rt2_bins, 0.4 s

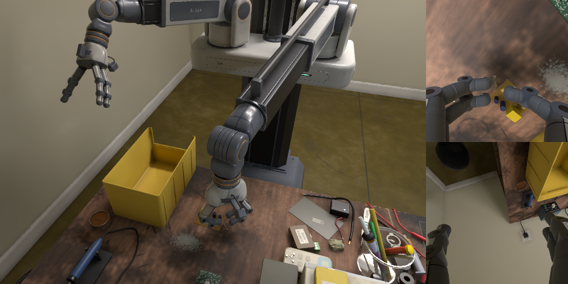R 604 -402 233, 69 3 -72, 14 97 18, 126, tips 0 -75 146, 12 74 147, -12 74 147. L 715 25 24, -1 0 -100, 61 -79 0, 15, tips 0 17 129, 12 -15 130, -12 -15 130. Camera 1164 145 638, -75 -25 -62, -31 95 0

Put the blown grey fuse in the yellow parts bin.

0 128 128 128 128 128 128 0 128 128 128 128 128 128 128 128 128 128 130 126 129 129 155 224 128 128 128 128 128 128 128 128 128
